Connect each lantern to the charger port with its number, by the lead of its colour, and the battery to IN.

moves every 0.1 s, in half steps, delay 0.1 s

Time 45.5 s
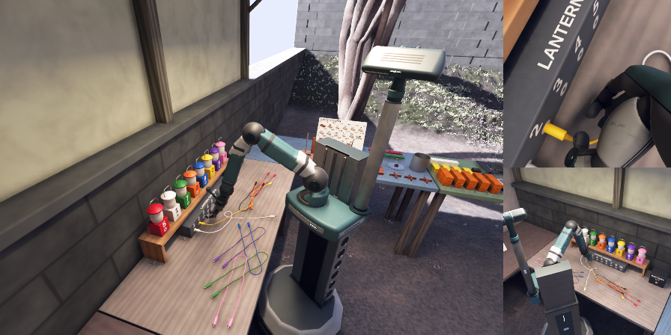C530 R444730507442569457516561577011t518528606i518565608m507543573e504595495

R556454546532452503500
R552464545536450501500
R553468543538448498500
R555474543540450497500
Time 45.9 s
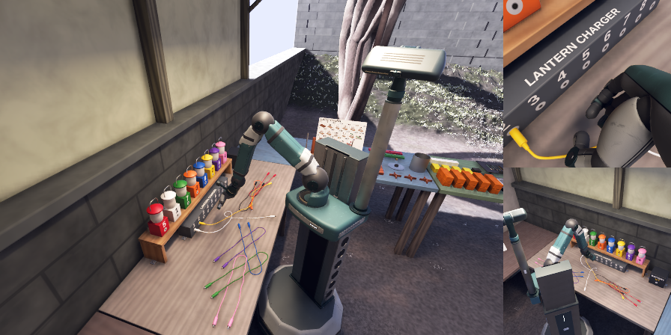C530 R456721517457580458484540590011t517529606i518565608m507544574e514587500

R555478543541450495500
R554482542542450493500
R554486542543452492500
R555492540545452488500
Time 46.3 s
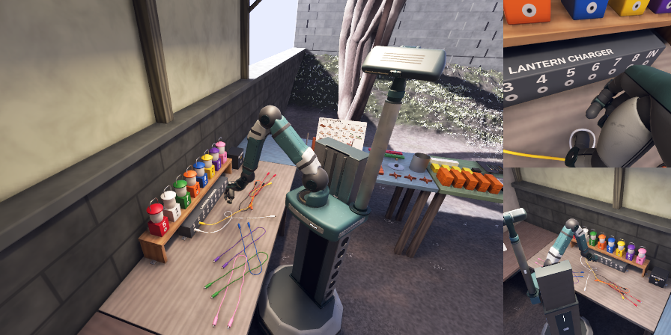C530 R469718526474593472452513587011t517529606i518565608m507544574e521582504

R555496537545454486500
R555502537546454484500
R555506537547456482500
R556510536549456481500
